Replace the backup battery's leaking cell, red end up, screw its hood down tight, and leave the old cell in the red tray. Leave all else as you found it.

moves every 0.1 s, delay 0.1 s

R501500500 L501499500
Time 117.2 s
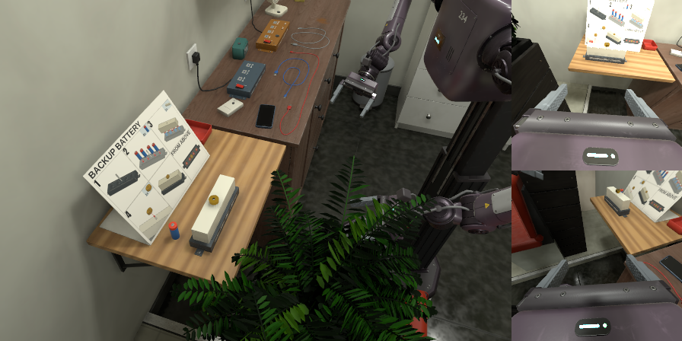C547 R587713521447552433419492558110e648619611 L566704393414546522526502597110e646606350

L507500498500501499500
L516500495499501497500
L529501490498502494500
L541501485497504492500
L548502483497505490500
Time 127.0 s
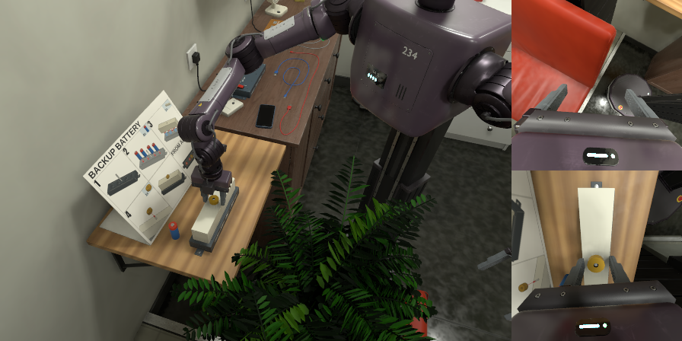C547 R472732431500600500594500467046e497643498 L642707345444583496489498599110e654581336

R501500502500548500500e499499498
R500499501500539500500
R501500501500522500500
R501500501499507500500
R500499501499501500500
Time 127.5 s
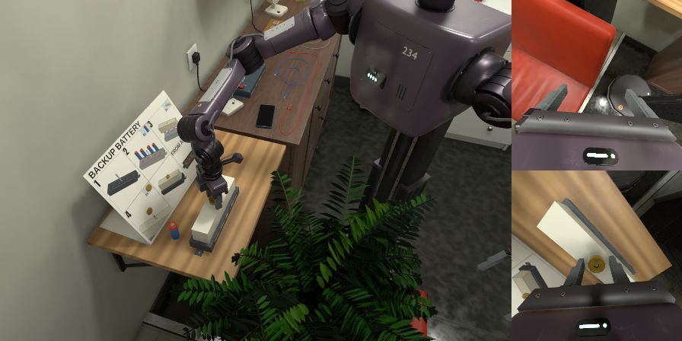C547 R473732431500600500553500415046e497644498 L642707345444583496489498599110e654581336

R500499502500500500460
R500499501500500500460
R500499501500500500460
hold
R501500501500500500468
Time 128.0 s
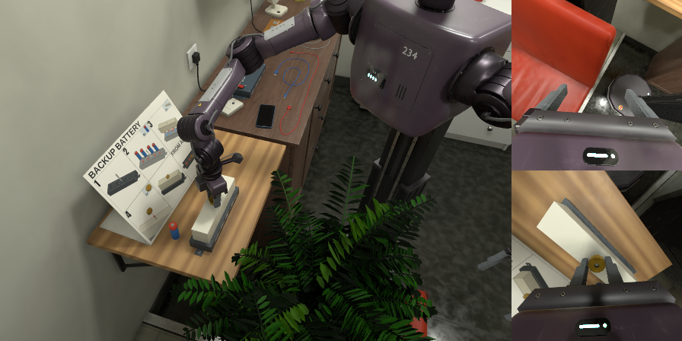C547 R472732431500600500553500415031e497644498 L642707345444583496489498599110e654581336

hold
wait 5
R501500501500479500500
R501499501500457500500
R501499501500448500500
R501499501500446500500
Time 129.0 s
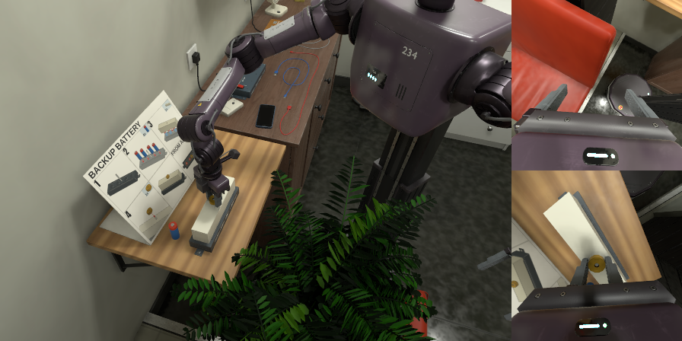C547 R472732431500600500576500435031e497643498 L642707345444583496489498599110e654581336

R501499501500445500500
R501499501500445500500e494488497
R501499501500445500500
R501499501500445500500
R501499501500445500500
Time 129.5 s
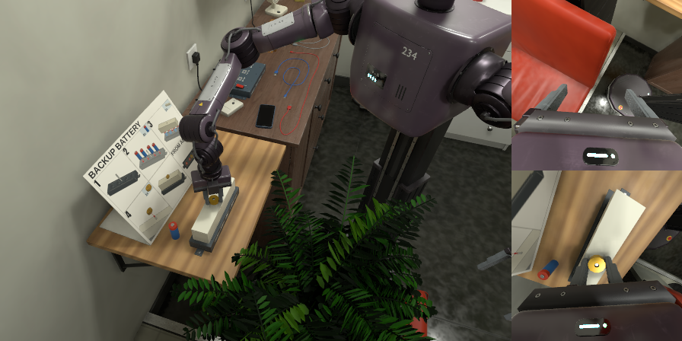C547 R472732431500600500594500533031e494637497 L642707345444583496489498599110e654581336

R501499501500445500500
R501499501500445500500
R501498501500445500500e496487495
R501498501500445500500
R501498501500445500500
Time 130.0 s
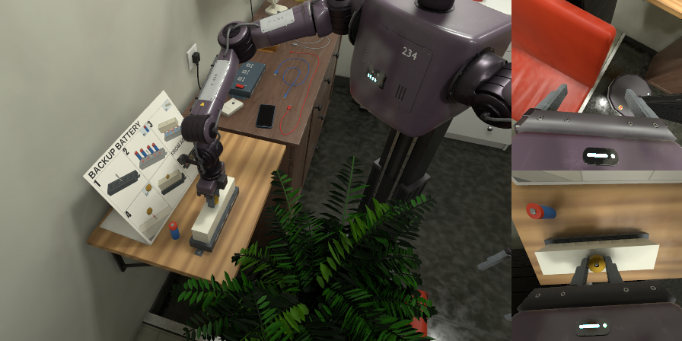C547 R472732431500600500519500598031e492632496 L642707345444583496489498599110e654581336

R501498501500445500500
R501498501500445500500
R501498501500445500500
R501498502500445500500
R501498502500445500500e497486492
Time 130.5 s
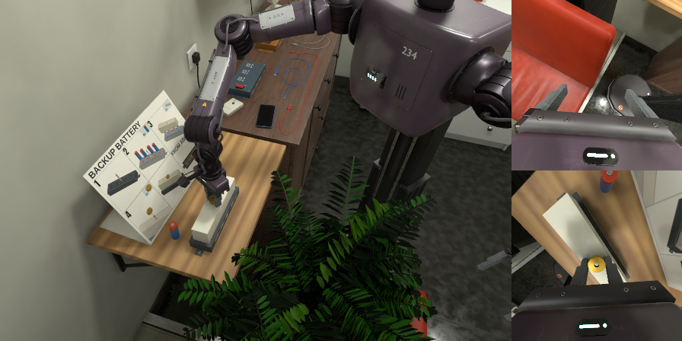C547 R472732431500600500425500566031e490626493 L642707345444583496489498599110e654581336

R501498502500445500500
R501498502500445500500
R500498502500445500500
R500497502500447500500
R500497502500452500500
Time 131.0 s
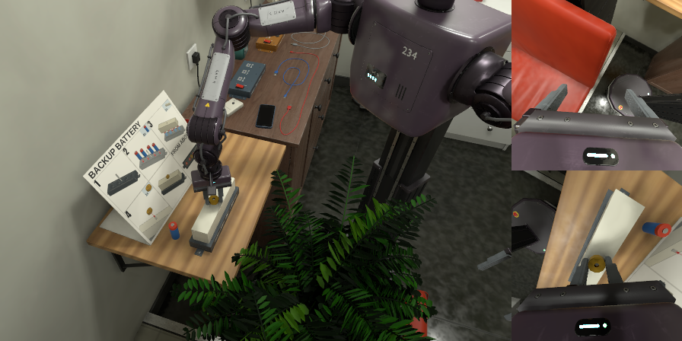C547 R472732431500600500405500468031e489619490 L642707345444583496489498599110e654581336

R500497502500471500500
hold
R500497502500499500500
hold
R500497502500500500510
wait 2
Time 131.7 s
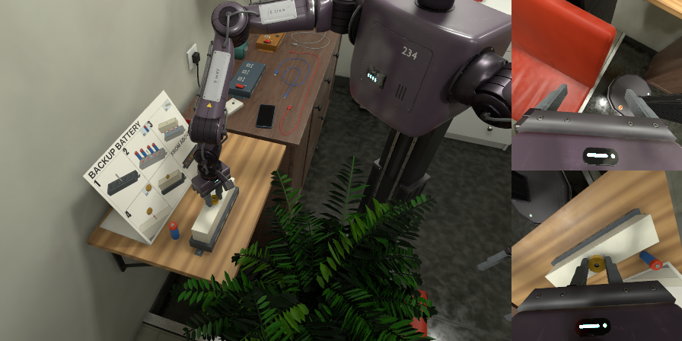C547 R472732431500600500429500429031e489616488 L642707345444583496489498599110e654581336

hold
R501499501500502500500
R501501501500513500500
R500501501500527500500
R500500502500541500500
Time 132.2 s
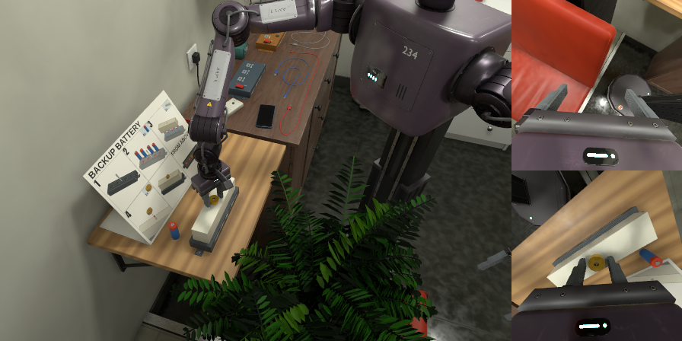C547 R472731431500600500423500436041e489617489 L642707345444583496489498599110e654581336

R501499502500550500500
R501500502500554500500
R501500501499555500500e501510502
R501500501499555500500
R500499501500555500500
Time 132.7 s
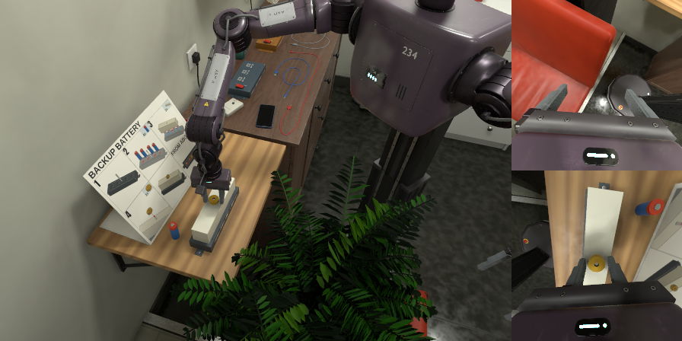C547 R472732431500600500402500522041e490622492 L642707345444583496489498599110e654581336

R500500502500555500500
R500500502500555500500
R501500502500555500500
R501500501500555500500
R501500501500555500500
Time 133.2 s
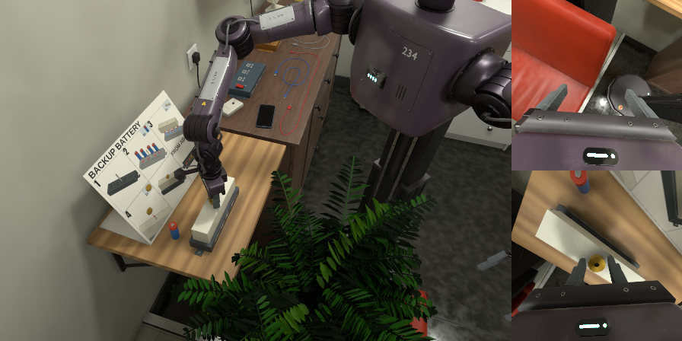C547 R472732431500600500470500595041e491629495 L642707345444583496489498599110e654581336

R500499501500555500500
R500499501500555500500
R501500502500555500500e503508500
R501500501500555500500
R500500501500554500500
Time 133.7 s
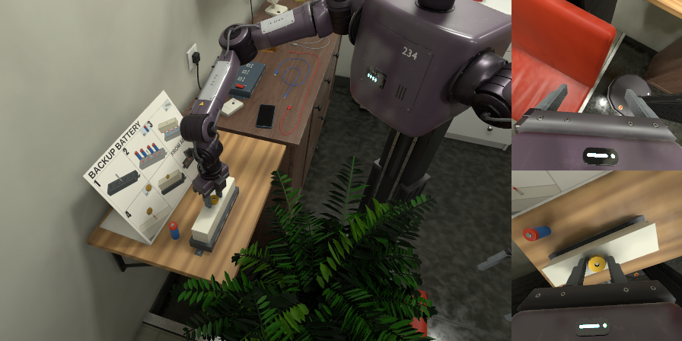C547 R472732431500600500568500574041e493635496 L642707345444583496489498599110e654581336

R501500501499555500500
R501500502500555500500
R500500502500555500500
R500499501500555500500
R501499501500555500500e504507500
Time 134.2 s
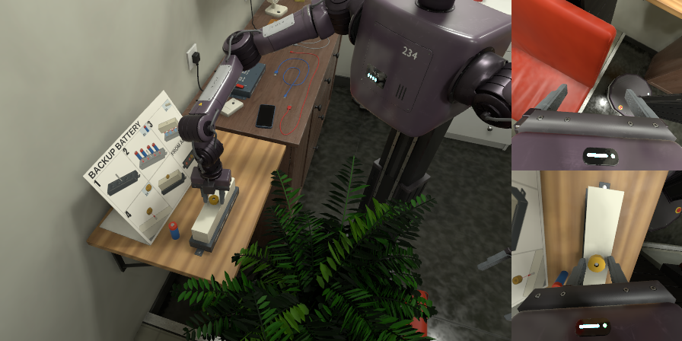C547 R472732431500600500598500478041e496641498 L642707345444583496489498599110e654581336

R501500501500555500500
R501500502500554500500e501502498
R500500501499553500500
R500499501499545500500
R501500502500534499500e501503498
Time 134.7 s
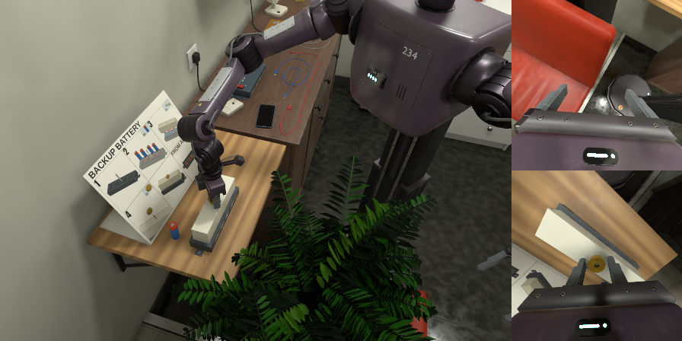C547 R472732431500600500532500405041e497644498 L642707345444583496489498599110e654581336

R500499501500519500500
R500499501
hold
R500500502500500500460
hold
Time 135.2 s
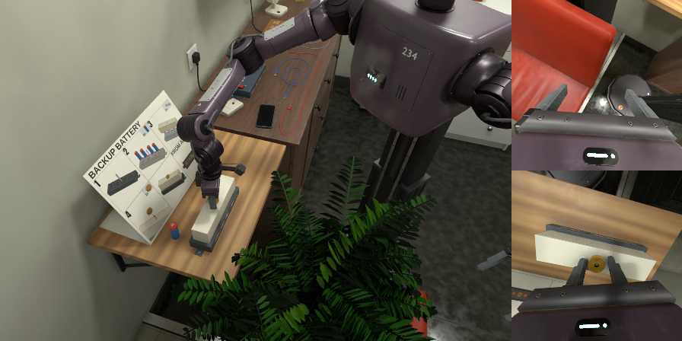C547 R472732431500600500499500400041e498645498 L642707345444583496489498599110e654581336

hold
hold
hold
hold
R501499501500497500500
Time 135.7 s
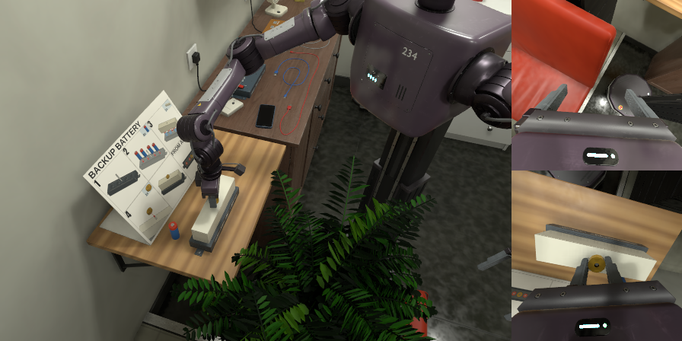C547 R472732431500600500499500400031e498645498 L642707345444583496489498599110e654581336

R501499501500486500500
R501499501500473500500
R501499501500460500500
R501499501500450500500
R501499501500446500500
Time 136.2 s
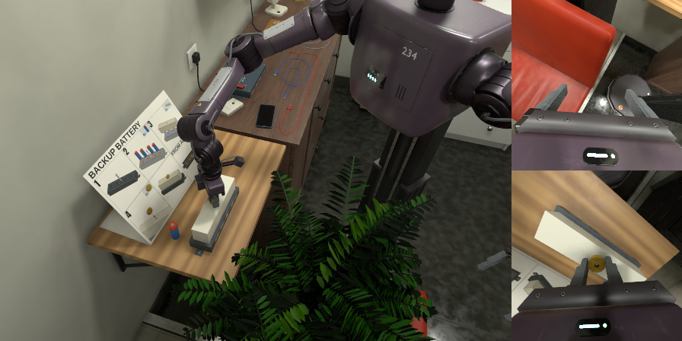C547 R472732431500600500546500411031e497643498 L642707345444583496489498599110e654581336

R501498501500445500500
R501498501500445500500e495488497
R501498501500445500500
R501498501500445500500
R501498501500445500500
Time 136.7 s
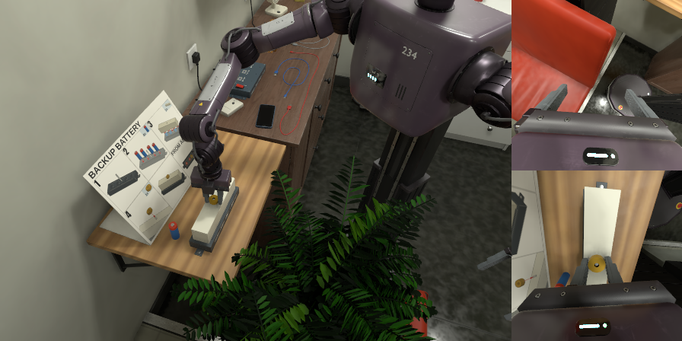C547 R472732431500600500600500495031e494638497 L642707345444583496489498599110e654581336

R500498501500445500500
R500498501500445500500
R500498501500445500500e495487495
R500498501500445500500
R500498501500445500500
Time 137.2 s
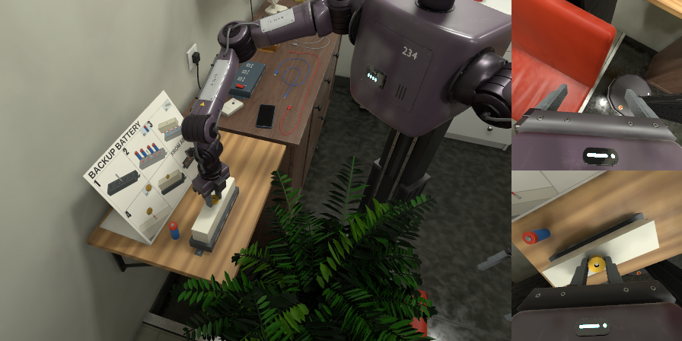C547 R472732431500600500555500584031e492632496 L642707345444583496489498599110e654581336

R500498501500445500500
R500498501500445500500
R500498501500445500500
R500498501500445500500e497486493
R500497501500445500500
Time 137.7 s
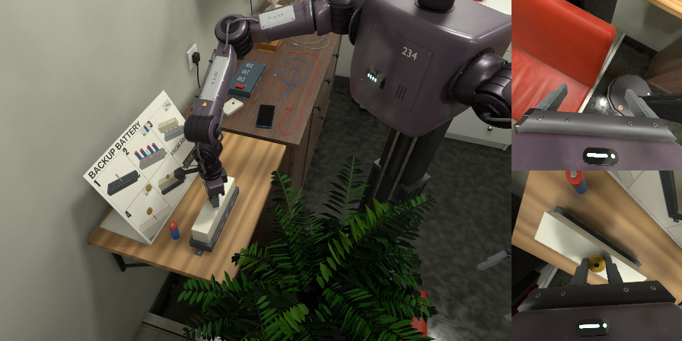C547 R472732431500600500455500589031e491627494 L642707345444583496489498599110e654581336

R500497501500445500500
R500497501500445500500
R500497501499445500500
R500497501499445500500
R500497501500445500500e499484489
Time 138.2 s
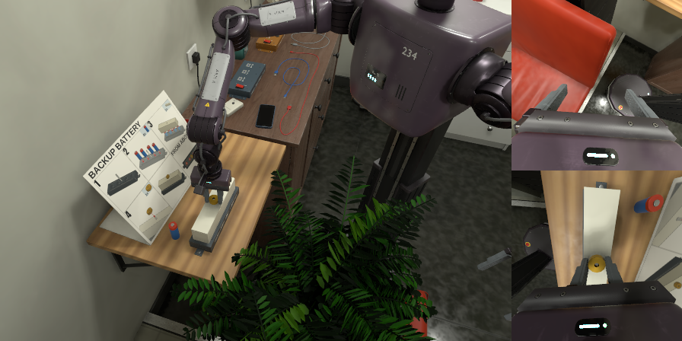C547 R472732431500600500400500506031e489620490 L642707345444583496489498599110e654581336

R500497501500446500500
R500497501500455500500
R500497501500466500500
R500497501500481500500
hold
